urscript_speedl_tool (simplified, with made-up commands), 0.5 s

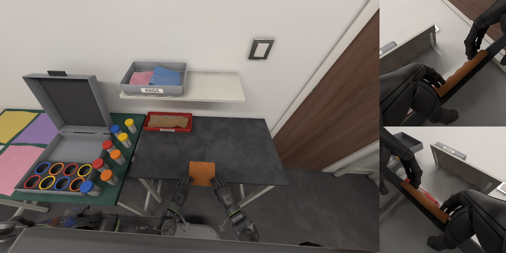R 117 721 207, -33 64 69, -28 -77 57, 52, tips 13 8 104, 18 73 105, 4 73 105, -11 71 102, -23 71 92. L -1 722 213, 32 65 69, -28 76 -58, 52, tips 13 -8 104, 18 -72 105, 3 -74 105, -10 -71 102, -23 -72 92. Base. Camera 709, 0 78 63, 100 0 0

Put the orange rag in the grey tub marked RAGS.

right: speedl(in_tool([0.001, 0.017, -0.001, 0.00, 0.00, 0.00]), a=5)
right: rq_move(145)
right: set_thumb([0.000, 0.014, 0.000])
right: set_index([0.000, -0.014, 0.000])
right: set_middle([0.000, -0.015, 0.000])
right: set_ring([0.000, -0.016, 0.000])
right: set_little([0.000, -0.013, 0.000])
left: speedl(in_tool([0.000, -0.017, -0.001, 0.00, 0.00, 0.00]), a=5)
left: rq_move(144)
left: set_thumb([0.000, -0.014, 0.000])
left: set_index([0.000, 0.015, 0.000])
left: set_middle([0.000, 0.017, 0.000])
left: set_ring([0.000, 0.019, 0.000])
left: set_little([0.001, 0.016, 0.000])
set_base([0.000, 0.000, 0.000])
